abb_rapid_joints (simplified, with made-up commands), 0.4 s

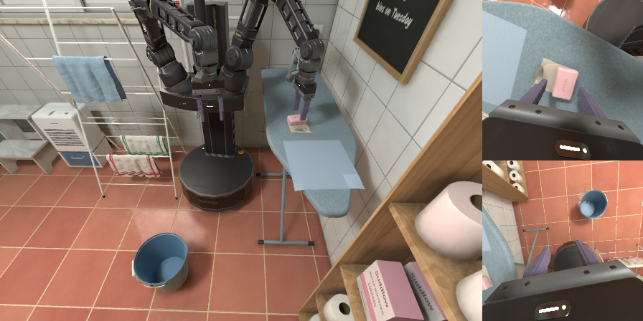R joints -40 43 9 80 -24 69 -138, 461 158 1005, 10 3 -99, 26 -97 0, 60. L joints 53 -8 3 121 -16 51 -113, 267 501 937, 1 0 -100, -94 -33 -1, 74. Torso joints 538. Camera 1143 380 1467, -71 -11 -70, -16 99 -1
T_ROB_R: MoveAbsJ [-40.2,43.3,8.9,79.5,-24.4,69.1,-137.8], v10, fine, tool0;
T_ROB_R: g_MoveTo 59.7;
T_ROB_L: MoveAbsJ [52.9,-7.6,2.7,121.0,-15.6,51.5,-112.7], v10, fine, tool0;
T_ROB_L: g_MoveTo 73.7;
Set_torso [537.6];

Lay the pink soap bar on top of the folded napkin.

T_ROB_R: MoveAbsJ [-40.2,43.3,8.9,79.6,-24.4,69.0,-137.8], v10, fine, tool0;
T_ROB_L: MoveAbsJ [53.2,-4.3,1.9,123.7,-17.4,45.6,-110.8], v100, fine, tool0;
